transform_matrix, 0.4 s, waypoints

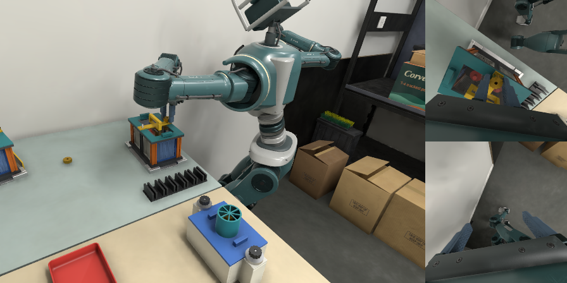R 101 -469 217, 0 0 -100, -98 -18 0, 110. L 312 225 145, 0 0 -100, -99 16 0, 27. Base. Camera -187 1073 613, 30 -82 -49, -91 -39 11
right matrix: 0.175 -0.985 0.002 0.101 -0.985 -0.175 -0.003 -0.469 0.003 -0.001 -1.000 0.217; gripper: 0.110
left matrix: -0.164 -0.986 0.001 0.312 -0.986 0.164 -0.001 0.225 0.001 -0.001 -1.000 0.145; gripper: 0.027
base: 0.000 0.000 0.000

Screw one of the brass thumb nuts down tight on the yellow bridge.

left matrix: -0.850 -0.527 0.000 0.312 -0.527 0.850 -0.001 0.225 0.001 -0.001 -1.000 0.145; gripper: 0.000
